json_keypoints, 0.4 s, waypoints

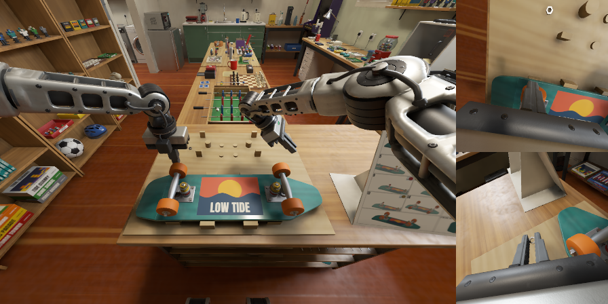R 502 -223 112, -23 -73 -64, -95 31 0, 12. L 452 169 101, 0 -1 -100, 0 -100 1, 0. Base. Head 0 45. Camera 121 0 472, 71 0 -71, 0 -100 0
{"right": {"points": [530.1, -135.4, 189.6, 517.2, -227.6, 112.2, 486.8, -217.7, 112.1]}, "left": {"points": [452.0, 169.5, 221.2, 452.5, 158.8, 101.3, 452.4, 178.8, 101.2]}, "base": [0.0, 0.0, 0.000], "head": [-0.002, 0.786]}

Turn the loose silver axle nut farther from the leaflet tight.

{"right": {"points": [530.6, -135.6, 189.9, 511.8, -225.7, 112.3, 492.7, -219.6, 112.4]}, "left": {"points": [452.6, 155.5, 225.8, 453.0, 145.1, 105.8, 452.8, 165.1, 105.7]}, "base": [-0.4, 0.1, 0.000], "head": [-0.004, 0.784]}
